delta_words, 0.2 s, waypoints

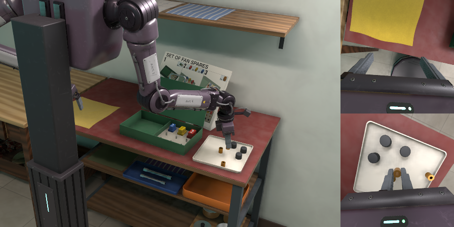R 274 864 1384, 17 99 1, 1 0 -100, 17. L -435 785 1558, 12 93 34, 95 0 -32, 110. Base. Camera 1702, 1 46 89, 100 -3 0

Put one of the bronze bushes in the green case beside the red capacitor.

R left 35 up 39 away 15 ccw 12 close 17 L left 1 tipnear 1 B500500500
